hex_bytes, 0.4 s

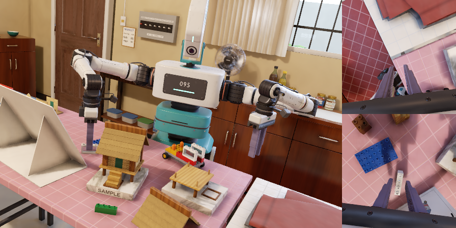R -262 531 1095, 0 100 0, 23 0 -97, 36. L 390 462 1052, 0 100 0, -70 0 -71, 27. Base. Camera 1371, 4 31 95, 99 -13 0

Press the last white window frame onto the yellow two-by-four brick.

8078018A6800800800B82800800800800800800C91800800800
